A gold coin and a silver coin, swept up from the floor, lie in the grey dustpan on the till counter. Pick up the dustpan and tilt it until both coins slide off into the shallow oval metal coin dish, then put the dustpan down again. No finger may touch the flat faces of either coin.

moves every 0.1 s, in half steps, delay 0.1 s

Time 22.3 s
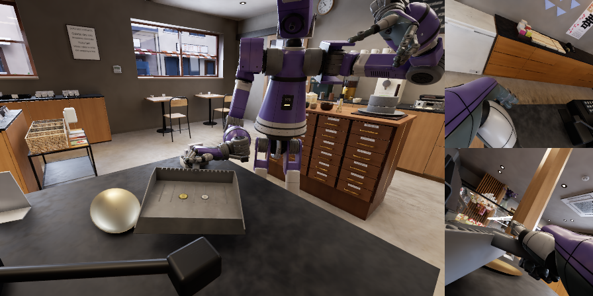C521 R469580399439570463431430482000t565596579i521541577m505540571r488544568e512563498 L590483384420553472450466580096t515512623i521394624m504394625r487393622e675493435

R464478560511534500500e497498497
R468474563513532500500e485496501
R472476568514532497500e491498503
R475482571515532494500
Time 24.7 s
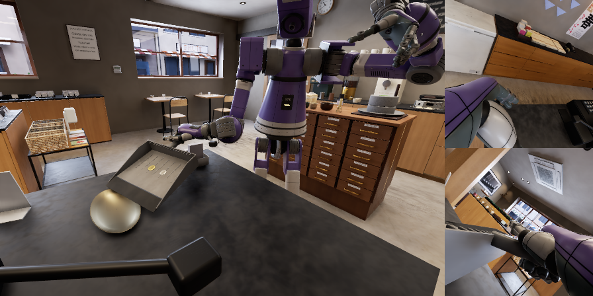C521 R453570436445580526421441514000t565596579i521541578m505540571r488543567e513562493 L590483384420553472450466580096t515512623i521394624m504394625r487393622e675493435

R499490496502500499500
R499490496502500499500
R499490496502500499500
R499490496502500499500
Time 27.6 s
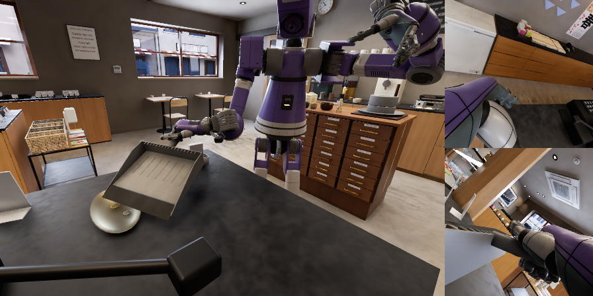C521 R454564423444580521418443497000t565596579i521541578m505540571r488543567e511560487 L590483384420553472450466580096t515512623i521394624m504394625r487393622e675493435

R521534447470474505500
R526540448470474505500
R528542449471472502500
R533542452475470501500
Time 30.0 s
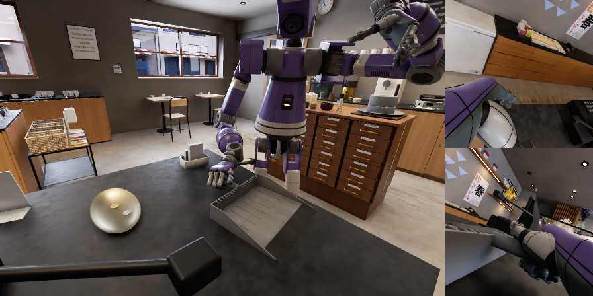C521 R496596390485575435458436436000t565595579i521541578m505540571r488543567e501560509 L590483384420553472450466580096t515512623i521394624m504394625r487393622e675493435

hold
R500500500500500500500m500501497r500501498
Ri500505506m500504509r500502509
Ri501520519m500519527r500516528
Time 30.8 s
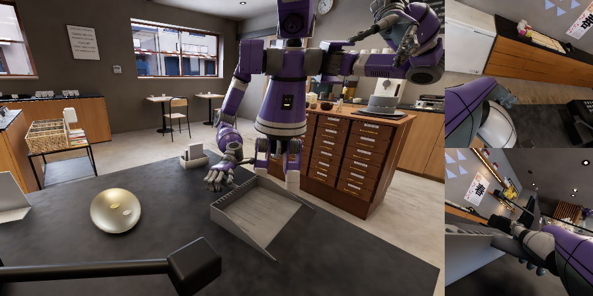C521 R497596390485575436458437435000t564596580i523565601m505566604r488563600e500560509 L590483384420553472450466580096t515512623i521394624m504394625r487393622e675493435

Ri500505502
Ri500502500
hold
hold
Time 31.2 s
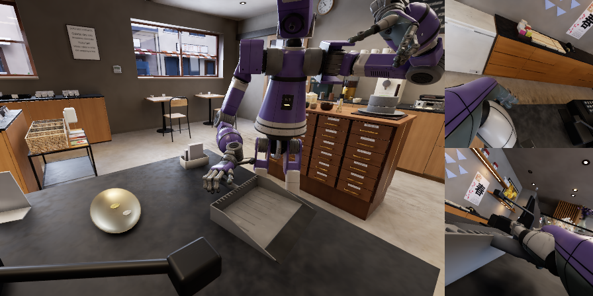C521 R497596390485575436458437435000t564596580i523581605m505584611r487578606e500560509 L590483384420553472450466580096t515512623i521394624m504394625r487393622e675493435

R500486500
R500468500
R497446499
R500430500
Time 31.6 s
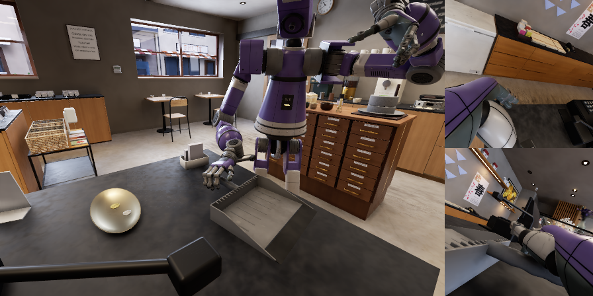C521 R497593390485575436458437435000t564596580i523581605m505584611r487578606e499559510 L590483384420553472450466580096t515512623i521394624m504394625r487393622e675493435

R501418504
R503414508
R505412519e460478506
R508418533e463478516
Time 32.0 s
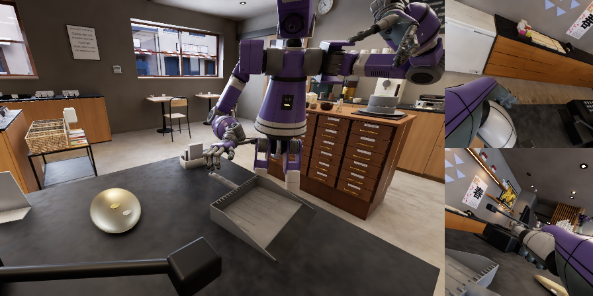C521 R497573392485575436458437435000t564596580i523581605m505584611r487578606e492556511 L590483384420553472450466580096t515512623i521394624m504394625r487393622e675493435

R513434546e472480527
R514452550
R511468543
R509482531
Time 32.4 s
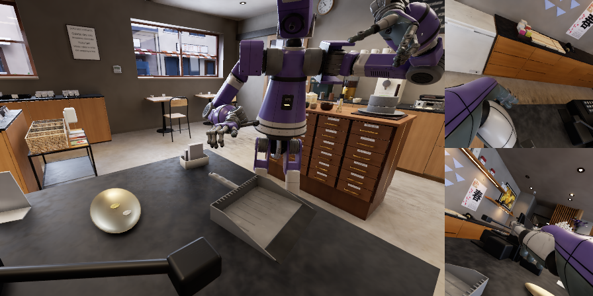C521 R500560402486575436458437435000t564596580i523581605m505584611r487578606e485551516 L590483384420553472450466580096t515512623i521394624m504394625r487393622e675493435

R504492516
hold
hold
hold
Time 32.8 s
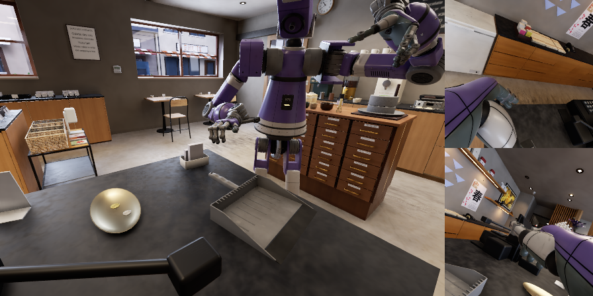C521 R500559405486575436458437435000t564596580i523581605m505584611r487578606e485551519 L590483384420553472450466580096t515512623i521394624m504394625r487393622e675493435

R500500500
hold
hold
hold
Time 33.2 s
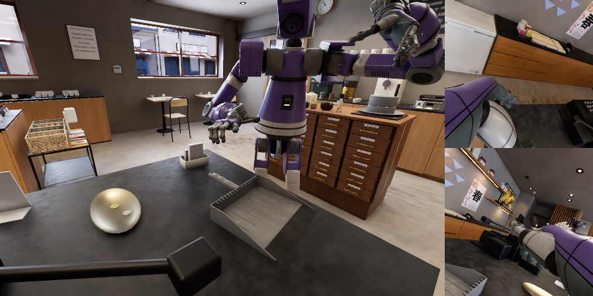C521 R500559405485575436458437435000t564596580i523581605m505584611r487578606e485551519 L590483384420553472450466580096t515512623i521394624m504394625r487393622e675493435

hold
hold
hold
hold
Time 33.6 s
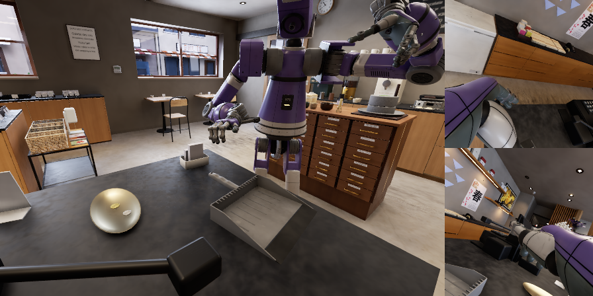C521 R500559405485575436458437435000t564596580i523581605m505584611r487578606e485551519 L590483384420553472450466580096t515512623i521394624m504394625r487393622e675493435

done
